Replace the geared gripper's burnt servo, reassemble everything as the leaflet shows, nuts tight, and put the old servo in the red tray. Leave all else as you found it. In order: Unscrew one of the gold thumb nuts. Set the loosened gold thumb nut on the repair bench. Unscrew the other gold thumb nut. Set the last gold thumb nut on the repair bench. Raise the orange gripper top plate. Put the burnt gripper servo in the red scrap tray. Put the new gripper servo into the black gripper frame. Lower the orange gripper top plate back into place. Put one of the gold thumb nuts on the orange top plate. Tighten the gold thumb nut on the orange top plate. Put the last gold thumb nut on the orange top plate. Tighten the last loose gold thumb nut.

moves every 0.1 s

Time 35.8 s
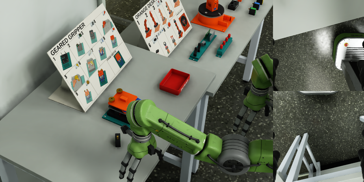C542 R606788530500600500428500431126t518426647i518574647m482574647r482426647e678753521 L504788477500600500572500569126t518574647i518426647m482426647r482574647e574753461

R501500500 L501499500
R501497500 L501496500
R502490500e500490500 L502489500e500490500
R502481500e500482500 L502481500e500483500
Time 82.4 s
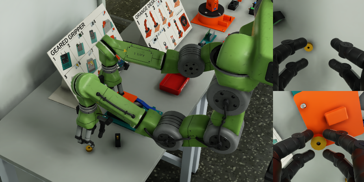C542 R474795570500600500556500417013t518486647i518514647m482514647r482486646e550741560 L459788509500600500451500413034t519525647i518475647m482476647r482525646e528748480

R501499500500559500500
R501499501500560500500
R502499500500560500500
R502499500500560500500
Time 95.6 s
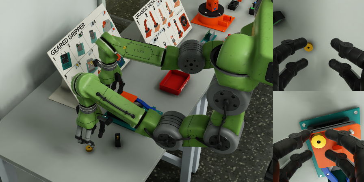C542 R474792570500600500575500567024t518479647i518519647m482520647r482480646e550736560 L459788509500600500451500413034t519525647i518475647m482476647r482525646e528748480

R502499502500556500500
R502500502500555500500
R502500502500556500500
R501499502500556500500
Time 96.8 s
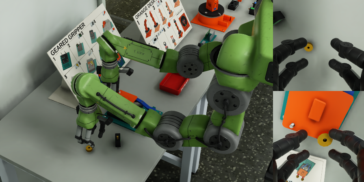C542 R474793573499600500478500402031t518477647i518523647m482524647r482477646e550743561 L460788509500600500451500413034t519525647i518475647m482476647r482525646e528748480

R501499502500556500500
R501499502500556500500
R501499502500556500500
R502500502500556500500
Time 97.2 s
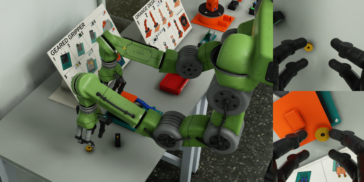C542 R474793574500600500412500452031t518477647i518523647m482524647r482477646e549743562 L459788509500600500451500413034t519525647i518475647m482476647r482525646e528748480

R502499503500555500500
R502501502500543500500
R502504501500521500500
R501505500
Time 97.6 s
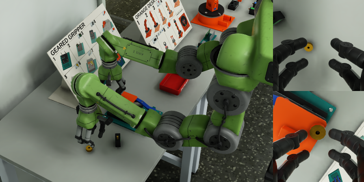C542 R474794574500600500400500499031t518477647i518523647m482524647r482477646e549744562 L460788509500600500451500413034t519525647i518475647m482476647r482525646e528748480

R501507500
R501505500500500501500t500505500i500494500m500495500r500505500
hold
Rt500505500i500494500m500495500
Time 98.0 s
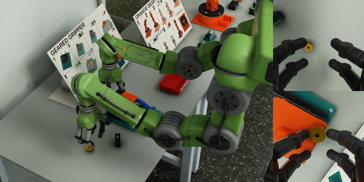C542 R474796574500600500400500500023t518480647i518519647m482520647r482481646e550745562 L460788509500600500451500413034t519525647i518475647m482476647r482525646e528748480

R502499500t500501499i500498499m500499499r500501499
Rt500511496i500485494m500486495r500514495
Rt500522490i500469484m500471486r500529486
Rt500532483i500457472m500460475r500540475
